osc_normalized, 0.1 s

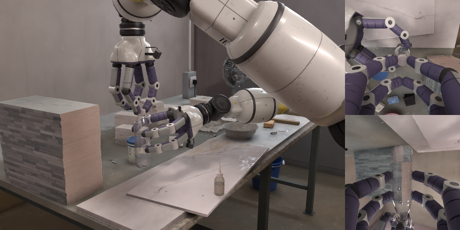R 684 514 129, 6 98 -19, -100 7 0, 45, tips 30 -35 233, 29 35 234, -29 35 234, -29 -36 234. L 712 530 242, 0 0 -100, -28 96 1, 20, tips 30 22 234, 29 -24 234, -29 -10 229, -29 10 229. Camera -329 1158 501, 77 -59 -23, -61 -80 -1

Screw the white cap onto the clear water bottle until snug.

[0.000, 0.000, 0.000, 0.000, 0.000, 0.000, 0.70, 0.000, 0.000, 0.000, 0.000, 0.000, 0.000, 0.000, 0.000, 0.000, 0.000, 0.000, 0.000, -0.001, -0.036, -0.003, 0.002, -0.004, -0.316, 0.95, 0.000, 0.000, 0.000, 0.000, 0.000, 0.000, 0.000, 0.000, 0.000, 0.000, 0.000, 0.000]
